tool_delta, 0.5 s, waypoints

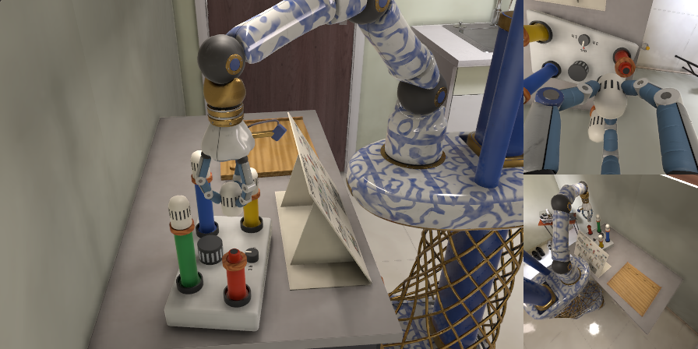R -69 471 721, 0 100 1, -33 1 -94, 32, tips 0 -23 146, 20 11 146, -22 13 146. Base. Camera 1552, -2 51 86, 100 3 0

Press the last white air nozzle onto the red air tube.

R510533553499500500485t500528484i465481474m535480475 B500500500
